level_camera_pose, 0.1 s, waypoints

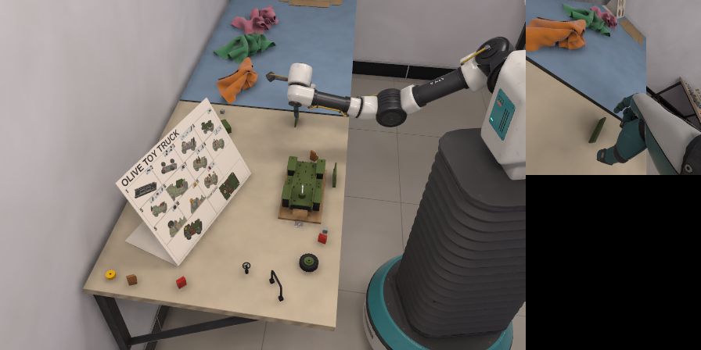R 122 1016 1400, 1 100 -1, 21 1 98, 52, tips 15 1 125, 15 93 125, 6 43 74, -10 40 66, -21 39 60. Base. Camera 1877, -1 70 72, 100 1 0
R530754600501600499521501598052t500500500i500500500m500500500r500500500l500500500 B500500500

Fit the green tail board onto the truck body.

R530755602500600500523500597052t500500499r500500499
